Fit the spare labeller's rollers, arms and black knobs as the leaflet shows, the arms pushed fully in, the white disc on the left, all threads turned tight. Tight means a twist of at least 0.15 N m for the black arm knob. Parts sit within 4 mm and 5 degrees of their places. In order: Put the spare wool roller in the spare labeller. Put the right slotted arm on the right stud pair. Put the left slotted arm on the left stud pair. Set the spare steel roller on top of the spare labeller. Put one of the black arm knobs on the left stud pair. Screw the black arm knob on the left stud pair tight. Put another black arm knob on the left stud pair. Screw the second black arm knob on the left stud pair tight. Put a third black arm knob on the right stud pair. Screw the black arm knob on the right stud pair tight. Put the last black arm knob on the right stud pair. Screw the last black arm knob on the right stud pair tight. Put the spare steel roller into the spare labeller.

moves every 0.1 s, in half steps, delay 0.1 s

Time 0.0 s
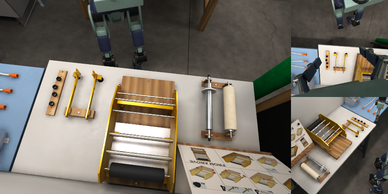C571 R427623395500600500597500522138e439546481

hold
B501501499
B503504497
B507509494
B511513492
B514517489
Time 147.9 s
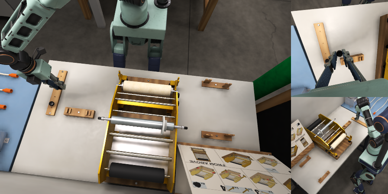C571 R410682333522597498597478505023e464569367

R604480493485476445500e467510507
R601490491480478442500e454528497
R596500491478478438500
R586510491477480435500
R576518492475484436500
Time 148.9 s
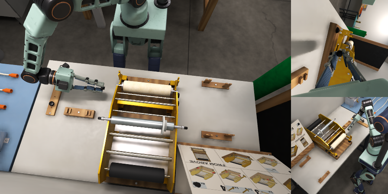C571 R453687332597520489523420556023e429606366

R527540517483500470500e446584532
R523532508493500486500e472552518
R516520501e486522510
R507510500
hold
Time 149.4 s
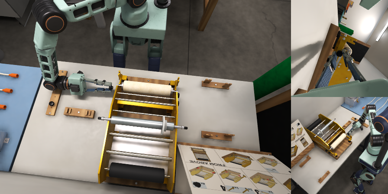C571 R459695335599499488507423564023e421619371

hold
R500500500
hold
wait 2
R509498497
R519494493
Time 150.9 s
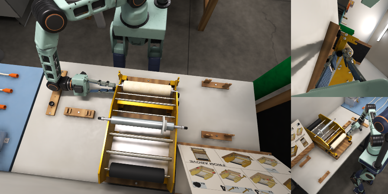C571 R463695334599500488507423564023e422617370

R506500499506500499500
R507500500538500496500
R506500502574500493500
R506500499589500491500
R506500502590500489500
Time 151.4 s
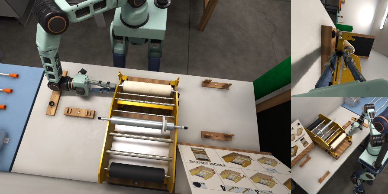C571 R465695333599500488502403522023e426616366

R506500502589500491500
R507498500592498490500
R506498499592498490500
R506498499592500490500
R507500497591500492500
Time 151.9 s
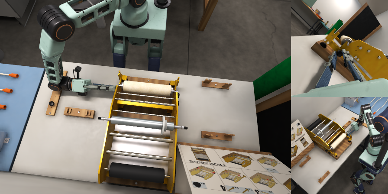C571 R465695333599499488493415447023e430616361

R507500497591498492500
R507502497592500490500
R506504499592500490500
R507504500592500490500
R507504500591500492500
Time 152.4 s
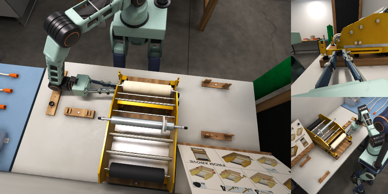C571 R465695333599499488488486402023e436618355

R506502502591498492500
R506502502594498491500
R506502502594500491500
R506500502594498491500
R506500502591498492500
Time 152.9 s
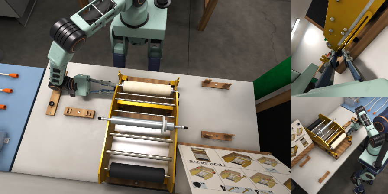C571 R465695333599499488491567427023e441620351

R506500502591500492500
R508500503592500490500
R509500501592500490500
R508500503586498491500
R508500503554498494500
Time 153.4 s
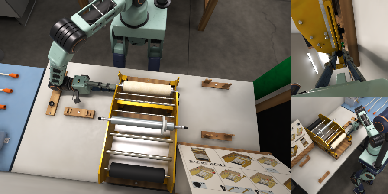C571 R465695333599499488502599511023e441620351

R508500503517500499500
hold
R508500503500498500500
hold
R506500502e489494510
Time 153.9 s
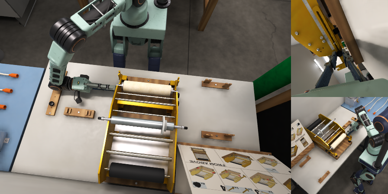C571 R465695333599499488503598519023e441619351

R501500503
R496500502
R495500504
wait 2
R500500500500500500500
hold
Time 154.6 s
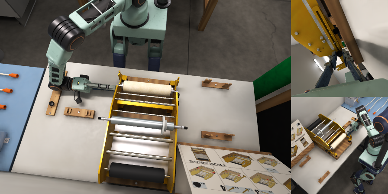C571 R465695333599499488503598519023e439619353

hold
hold
R496500502449500505510e449486546
R495502504401500510506e403482595
R495500504380500513500e412488596
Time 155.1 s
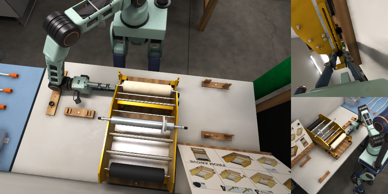C571 R465695334599499488499599483029e429617362

R498498499381500514500
R501500498381500514500
R500500500383500512500
R498500499383500512500
R500500500381500511500e467516548
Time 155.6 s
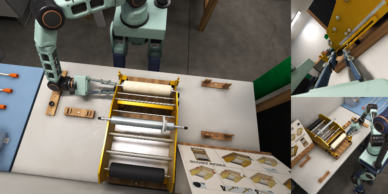C571 R465695334599500489490538408029e420617373

R500500500384500511500
R500500500381502511500
R500500500384500511500
R500502500383500512500
R500502500384500513500
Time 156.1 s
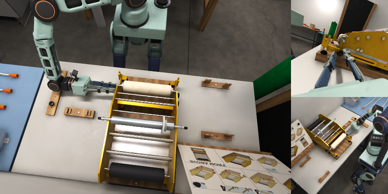C571 R465695334599499489491433427029e412622386

R500500500385500512500
R500500500384500511500e479540555
R500500500384500511500
R500500500384502511500
R501500498391502511500
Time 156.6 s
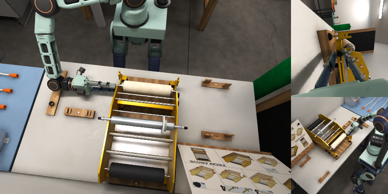C571 R465695334599499489504408538029e405634403

R500500500434500507500
R500500500476500504500
hold
hold
R502500501551500495488
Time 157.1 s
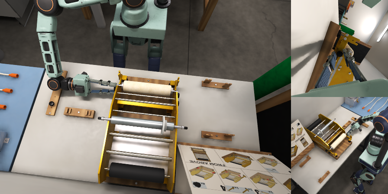C571 R465695334599500488507424564029e405637406

R502500501600500489500
R500500500617500488500
R500500500619500489500
R500502500616500489500e518464450
R498502499619498489500
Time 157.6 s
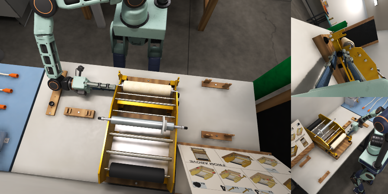C571 R465694334599499488495406467023e408626393

R498502499618498490490
R500504500618498490500
R500504500616498489500
R500504500618498490500e527480455
R499504502618498490500
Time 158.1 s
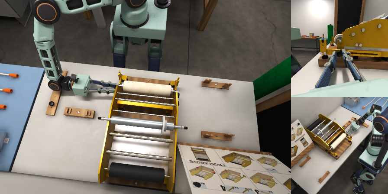C571 R465694333599498487487489402023e415619380

R499504502618496490500
R499504502618496490500
R501504503619496489500
R500504504619498489500
R500502504618496490500
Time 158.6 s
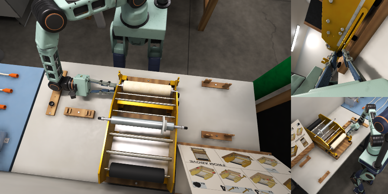C571 R465694333599499487494585447023e424616369

R500502504616496489500e518502476
R500502504609498489500e508498491
R500502504569498492500
R500500504517498499510
R500500504455498507506
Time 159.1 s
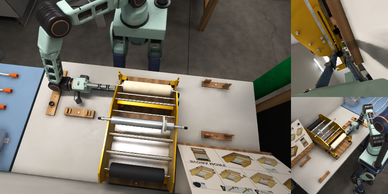C571 R465695333599499488503599517023e427616365

R500500504405498510500
R499500502385500512500
R500502500383500512500
R502502501383500512500
R500500500381500511500
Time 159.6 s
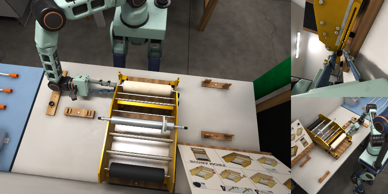C571 R465695334599500488491566425029e419617374

R500498500385500512500e468516546
R500500500383500512500
R499500502383500512500
R500500500383500512500
R500500500383500512500
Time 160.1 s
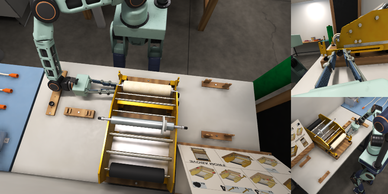C571 R465695334599499489489461408029e412622387

R500502500383500512500
R500502500384500511500e477538554
R500500500385500512500
R500500500384500511500
R500500500384500511500
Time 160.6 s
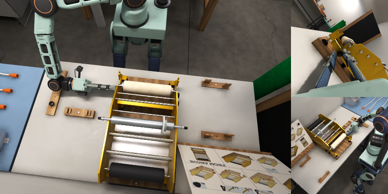C571 R465695334599500489498401483029e407629398

R500500500383502512500
R500500500391500511500
R500500500432500506500
hold
hold
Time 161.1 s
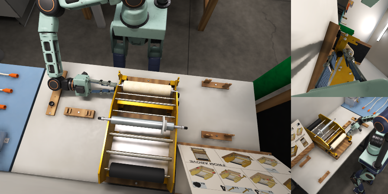C571 R465695334599499488507424564029e405641409

hold
R501500498551500495488e501482487
R500500500599500490500
R500500500615500488500
R500502500619500489500
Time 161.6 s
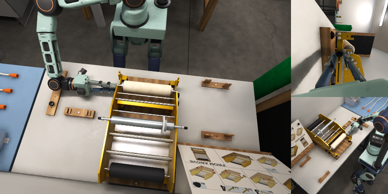C571 R465694334599499488502402522023e405637405

R500502500616500489500
R498502499616498489500
R498502499616498489490
R500504500618498490500e521470452
R500504500618498490500
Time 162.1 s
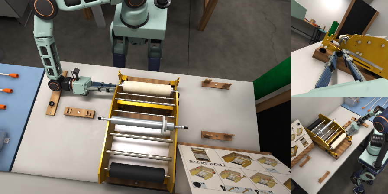C571 R465694333599498488489446416023e411623389

R500504500618498490500
R499504502620498492500
R499504502621498490500
R499504502618498490500
R499504502618498490500
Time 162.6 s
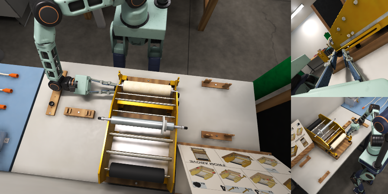C571 R465694333599499487489543410023e417618378

R499504502619498489500
R499502502619498489500e528494464
R499502502618498490500
R500502504608498491500
R500500504568498494500
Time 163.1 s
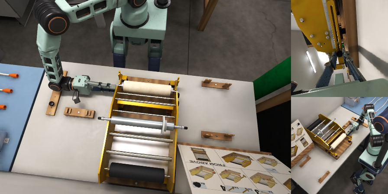C571 R465695333599499487501600499023e425616367

R500500504517498499510e500498500
R500500504455498507506e471500534
R499500502405498510500
R498500499385500512500
R501502498383500512500
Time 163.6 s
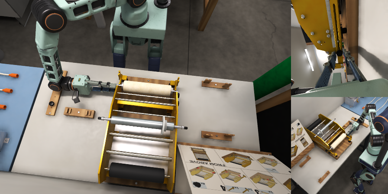C571 R465695333599499489498596471029e422616370

R500500500384500513500
R500500500384500513500e469512549
R500500500381500511500
R499500502384500511500
R500500500384500511500
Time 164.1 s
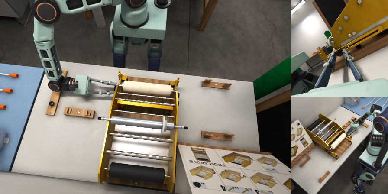C571 R465695333599499489489516402029e414620382

R500500500384500511500
R500500500385500512500
R500502500384502513500
R500500500383502512500
R500500500384500511500
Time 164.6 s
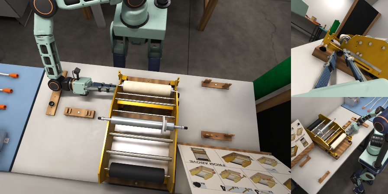C571 R465695333599500488494412452029e407629398

R500500500383498512500
R500500500385500512500
R500500500384500511500
R500500500391500511500
R500500500434500507500
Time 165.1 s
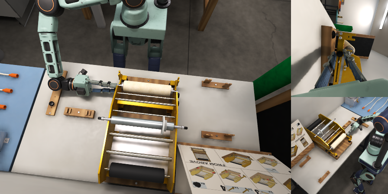C571 R465695333599499489505412548029e405639408

hold
hold
hold
R500500500549500494488e501484484
R500500500599500490500
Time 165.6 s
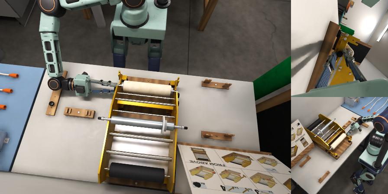C571 R465695334599499489505415552027e405642409

R500500500616500489500
R501502498616500489500
R501502498616500489500
R500502500616500489500e515458455
R500502500616500489492
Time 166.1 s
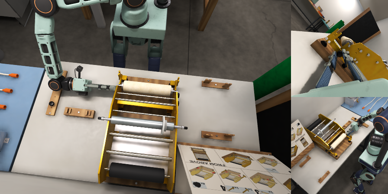C571 R465694334599498488492416447023e407628396

R500504500618498490500
R500504500618498490500
R500504500618498490500
R500504500618496490500e527476451
R499504502618496490500
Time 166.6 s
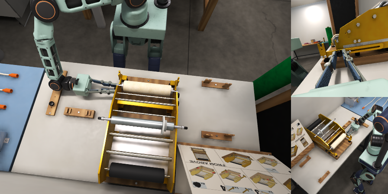C571 R466694333599498487487512401023e414620383

R499504502616496489500
R499504502619496489500
R499504502618498490500
R499502502618498490500
R498502503616498489500e528494464
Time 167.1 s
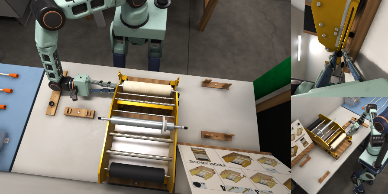C571 R466694333599499487497594467023e422616370

R498502503611498491500
R498500503570498495500
R498500503517498499510
R498500503453498506506
R501500503405498510500
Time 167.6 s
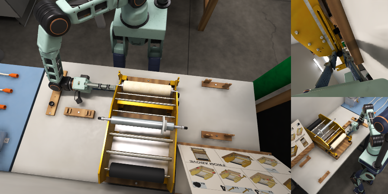C571 R465695333599499488502599512029e426616366

R502502501387500513500
R500502500385500512500
R500500500385500512500
R500500500383500512500e467514548
R500500500383500512500
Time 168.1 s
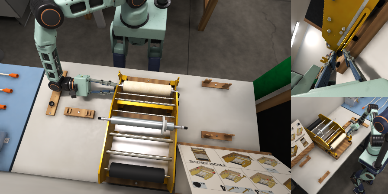C571 R466695333599499488491557419029e419617375

R500500500384500513500
R500500500383500512500
R499500502381500511500
R500502500384500511500
R500500500384500511500e477532554
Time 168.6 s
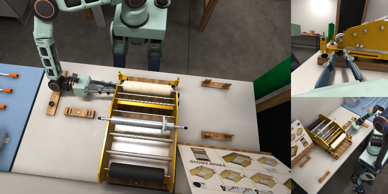C571 R466695333599499488490451414029e411623388

R500500500385500512500
R500500500383500512500
R500500500383500512500
R500500500383500512500
R500500500384500511500e491558551
